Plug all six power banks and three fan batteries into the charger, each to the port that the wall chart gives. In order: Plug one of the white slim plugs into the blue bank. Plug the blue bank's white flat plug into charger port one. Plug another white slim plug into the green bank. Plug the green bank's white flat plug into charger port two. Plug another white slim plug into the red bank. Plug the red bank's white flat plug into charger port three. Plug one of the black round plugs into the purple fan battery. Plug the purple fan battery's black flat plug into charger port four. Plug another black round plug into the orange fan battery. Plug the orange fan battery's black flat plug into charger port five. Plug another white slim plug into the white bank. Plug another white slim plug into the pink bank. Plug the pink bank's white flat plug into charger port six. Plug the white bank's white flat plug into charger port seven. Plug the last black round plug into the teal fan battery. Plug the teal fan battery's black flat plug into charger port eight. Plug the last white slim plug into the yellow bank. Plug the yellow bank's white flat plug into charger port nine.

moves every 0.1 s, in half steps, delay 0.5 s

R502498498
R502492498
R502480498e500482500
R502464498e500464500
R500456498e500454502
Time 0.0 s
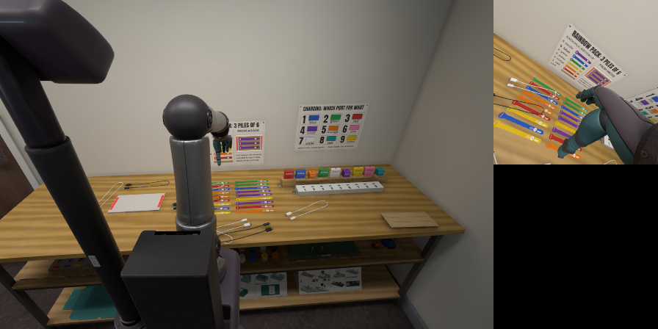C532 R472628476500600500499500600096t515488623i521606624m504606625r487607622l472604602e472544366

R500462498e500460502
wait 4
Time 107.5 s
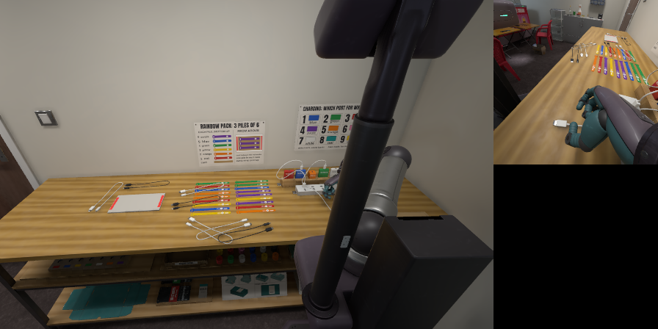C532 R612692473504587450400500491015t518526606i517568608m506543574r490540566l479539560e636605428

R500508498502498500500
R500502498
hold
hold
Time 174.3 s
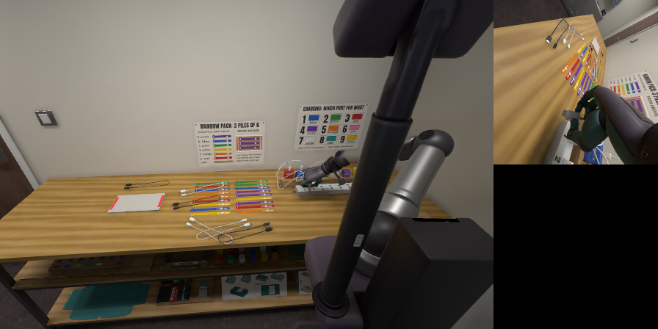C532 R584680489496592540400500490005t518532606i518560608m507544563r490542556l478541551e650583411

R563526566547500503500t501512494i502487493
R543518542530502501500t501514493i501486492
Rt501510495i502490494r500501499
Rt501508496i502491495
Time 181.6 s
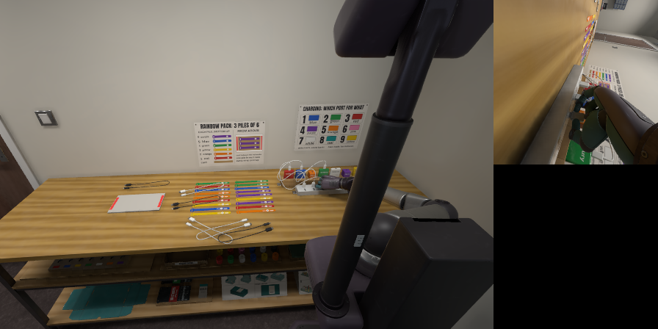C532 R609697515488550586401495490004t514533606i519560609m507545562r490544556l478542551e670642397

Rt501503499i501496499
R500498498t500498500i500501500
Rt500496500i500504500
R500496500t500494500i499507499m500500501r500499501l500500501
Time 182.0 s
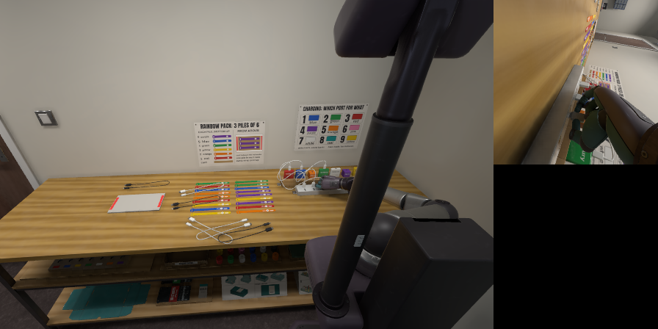C532 R609697515488550586401495490004t514533606i519560609m507545562r490544556l478542551e670643397

R498486500502502496500t501495500m500499505r500498504l501498503
R496474502501502494500t502499500i499502499m500498507r500497505l501498506
R494466503501504492500t503501500m500498507r500498506l500499503
R494466503501504492500i500499499m500500506l501498503
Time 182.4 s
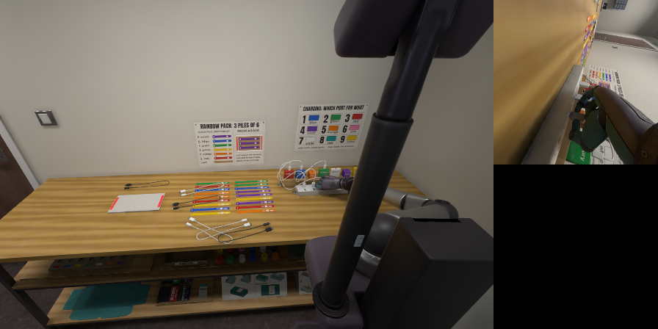C532 R609697515488550586401495490006t514532606i519561609m507545562r490544556l478542551e670642397

R496476502m500500505r500500504l501498503
Ri500499500
Rr500500502
Rr500500502l500501501
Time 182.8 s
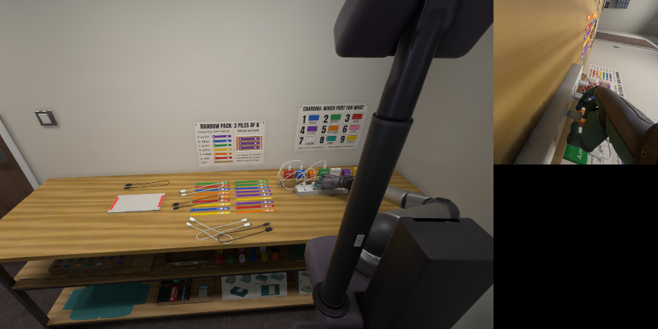C532 R609695516490550586400497491013t516527606i518567608m507543568r490541560l478540555e670641397

Rr500500501
hold
hold
R500498496t500505500i500495500
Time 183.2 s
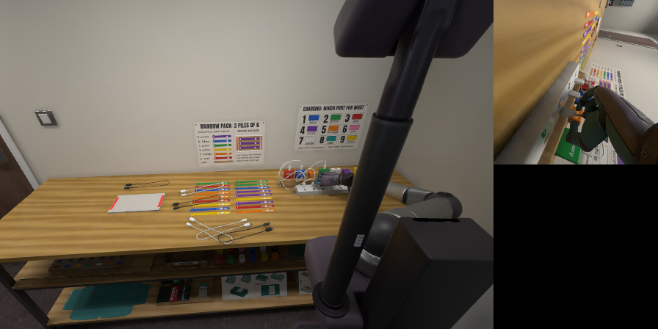C532 R609691516493550586400500492011t517529606i518566608m507543574r490540565l479538558e671635398

hold
R500496496i501495500
Ri501495500
Rt500501500i500497500
R500500498i500500499
R500504498t501505497i502492496m500500499r500500499l500500499
R500510498t502513493i503485492m500500497r500500497l500500497
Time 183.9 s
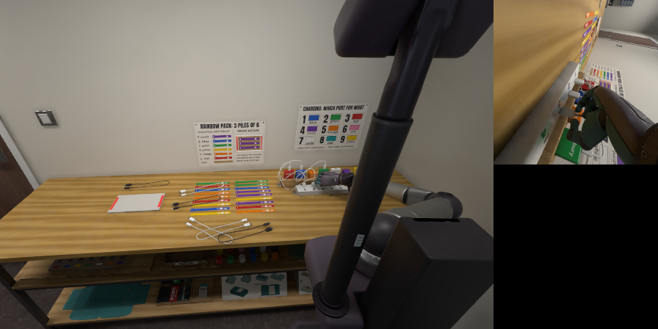C532 R609691516493550586400500492005t517533606i518562608m507543574r490540566l479539559e671635398

R500514498t503518489i504480488l501500497
R502520498m500500497r500500497
R502522496t503519489i504480487m500500497r500500497l501501498
R500524496m500500497l501501498
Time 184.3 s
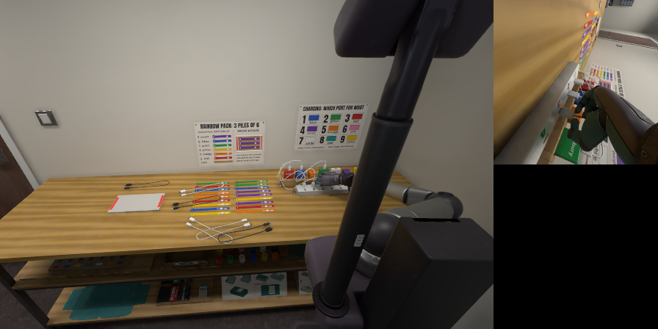C532 R609691516493550586400500492003t517534606i518560608m507543574r490540566l479539559e671635398

R502524496m500500497r500500497l500500498
R502524498m500500497l500500498
R500514498m500500497r500501497l500500498
R500506500
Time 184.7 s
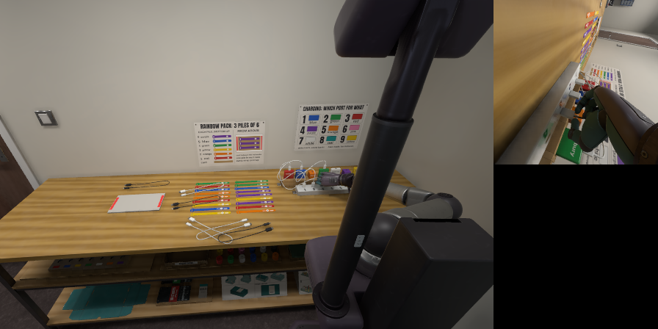C532 R609692516493550587400500492003t517533606i518559609m507543570r490540562l479539556e671636398

R500502500m500501498r500501498l500501498
hold
hold
Rm500501499r500501499l500501499
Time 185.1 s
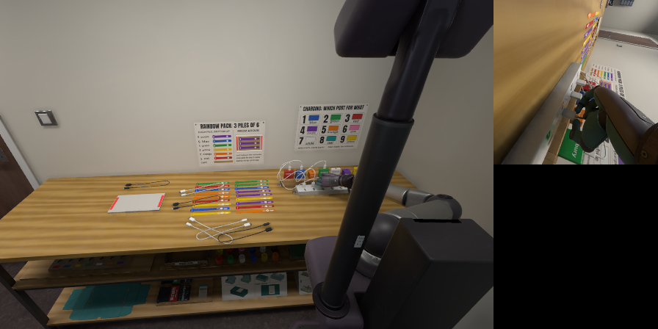C532 R609693516493549587400500492003t514534606i518560609m507543566r490540559l479540553e671637397

hold
hold
R500498498r499502499
hold
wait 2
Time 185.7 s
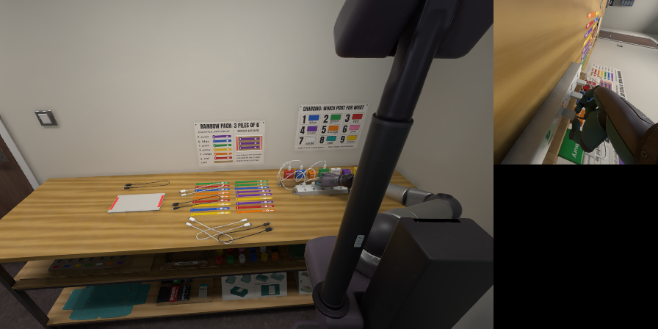C532 R609693516493550586400500492004t515533606i518560609m507545563r490542556l478542551e671636398

R500498498
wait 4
Rt502510495i502489494
Rt499500500i500499500
Rt500498500i500502500
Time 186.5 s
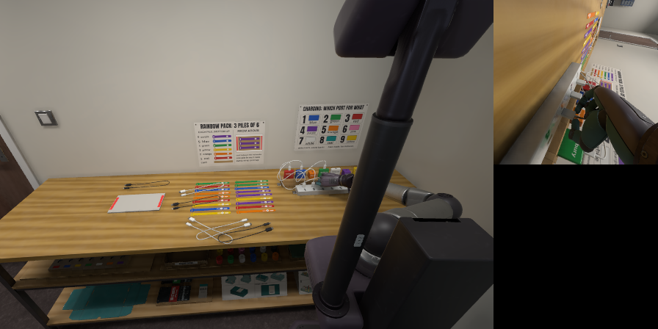C532 R609692516493550586400500492004t516533607i518559609m507545563r490543556l478542550e671636397

Rt500495500i499504500
Rt500494500i499507499m500499503r500499502l500499501
Rt501497500m500499506r501496504l501498505
Ri500503499m500498507r500499505l500499504
Rt502501500i500500499m500500506r500499503l501499506
Rm500500505r500501504
Ri500499500l501499504
R499496492i500499500r500501503l500500502
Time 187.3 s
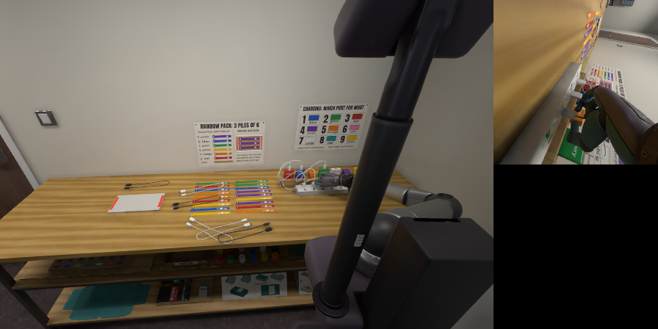C532 R609692516493550586400500492012t516528607i518565609m507544565r490543557l478541551e671636397

R500494484r500500502l500500501
R497484470498498498500
R489470457494492499500r500499501
R476450442486484497500m499500501r500499501
